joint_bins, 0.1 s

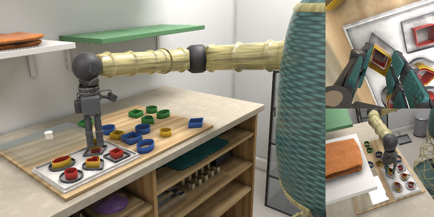R joints 83 16 98 93 -97 -96 32, 728 122 65, 0 0 -100, -69 73 0, 33. Torso joints 562. Camera 47 834 469, 49 -82 -31, -86 -50 -4

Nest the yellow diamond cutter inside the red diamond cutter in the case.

128 128 128 128 128 128 128 67 128
